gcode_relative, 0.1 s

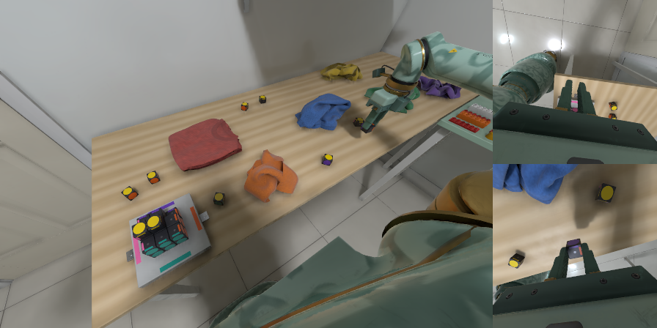R 386 -639 88, 0 -1 -100, -10 -99 1, 26. L 373 311 182, -1 0 -100, 100 -8 -1, 12. Base. Head -30 52. Camera 202 -38 451, 53 -31 -79, -50 -87 0

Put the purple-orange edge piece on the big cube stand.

T1 G91 G1 X1.7 Y26.3 Z3.2 A-0.1 B0.0 C0.2 S0.0
